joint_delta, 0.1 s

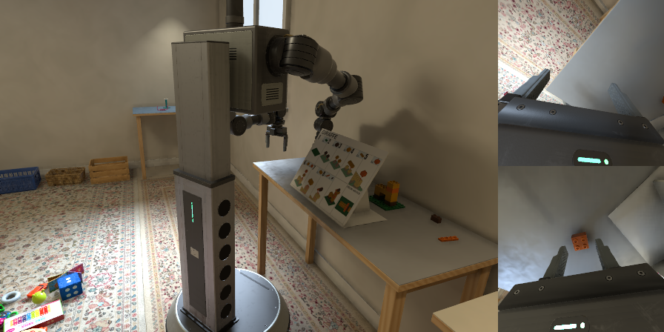R joints 72 7 -109 63 -64 -6 30, 551 -110 54, 0 0 -100, -89 -45 0, 52. L joints 30 -4 -6 73 -1 -103 8, 589 195 88, 0 0 -100, 0 -100 0, 110. Torso joints 820. Base. Camera -809 -823 551, 71 62 -32, 66 -75 1

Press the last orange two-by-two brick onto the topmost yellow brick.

R500500500498501502497500 B500500500
